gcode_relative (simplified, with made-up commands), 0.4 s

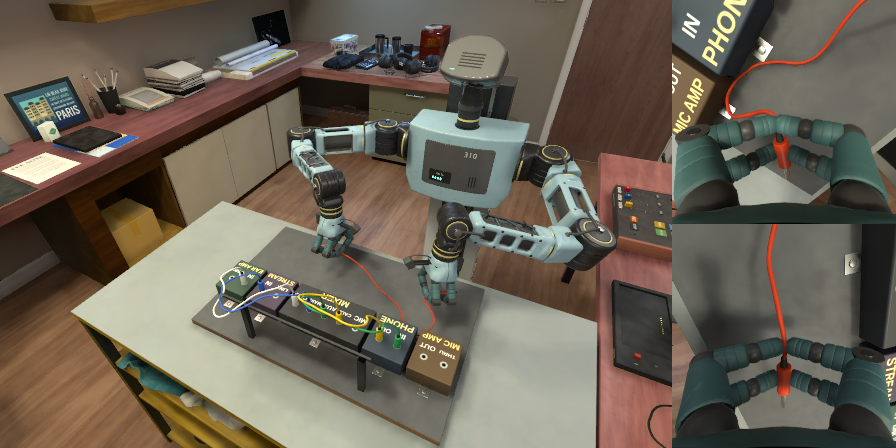R 461 -229 69, 12 8 -99, 97 -20 10, 0, tips 19 -7 108, 19 9 108, -19 11 107, -19 -12 107. L 494 59 71, 14 -7 -99, -81 -58 -7, 0, tips 19 -1 105, 19 -11 105, -19 -13 110, -19 10 108. Base. Camera 1128 170 777, -69 -40 -61, -48 88 -4

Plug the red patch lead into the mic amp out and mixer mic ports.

T1 G91 G1 X7.2 Y19.8 Z20.2 A6.9 B-7.5 C-16.2 S0.0
T2 G91 G1 X8.4 Y8.6 Z33.2 A-9.5 B-13.2 C11.0 S0.0
